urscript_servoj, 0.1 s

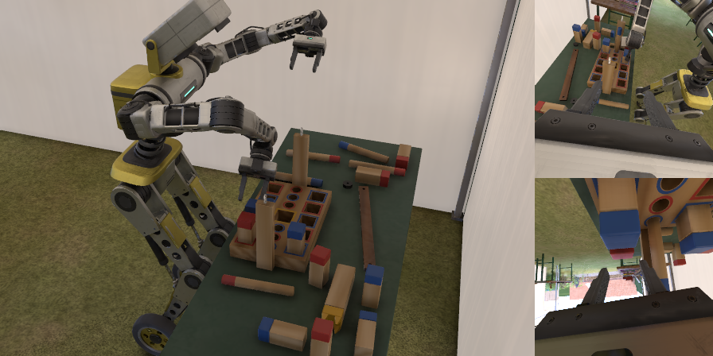R joints 107 7 -130 103 -84 104 -12, 379 -185 171, 4 -80 -60, 99 12 -11, 52. L joints 67 76 -43 87 -38 96 -65, 400 314 391, 0 -87 -50, -100 0 0, 71. Torso joints 367. Base. Camera 830 -1422 1162, -25 78 -57, 95 31 0
servoj([1.8650, 0.1197, -2.2614, 1.8039, -1.4686, 1.8136, -0.2176]) # right
rq_move(135) # right
servoj([1.1669, 1.3205, -0.7475, 1.5142, -0.6597, 1.6754, -1.1418]) # left
rq_move(91) # left
set_torso([0.367])
set_base([0.000, 0.000, 0.0000])

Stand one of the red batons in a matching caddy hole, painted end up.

servoj([1.9895, 0.3871, -2.2762, 2.0294, -1.5845, 1.6545, -0.5707]) # right
servoj([1.1697, 1.3194, -0.7465, 1.5144, -0.6608, 1.6767, -1.1381]) # left
set_torso([0.366])
set_base([0.000, 0.000, -0.0001])
